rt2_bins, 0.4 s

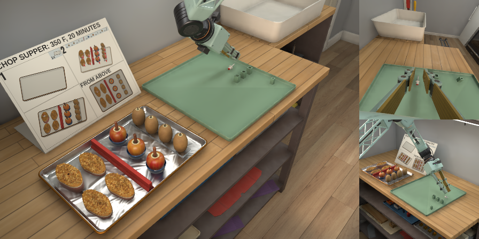R 893 -166 78, -1 -75 -67, -100 2 0, 30. Camera 211 810 728, 54 -53 -65, -71 -71 -1

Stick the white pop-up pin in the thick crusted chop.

0 128 129 129 121 128 128 212
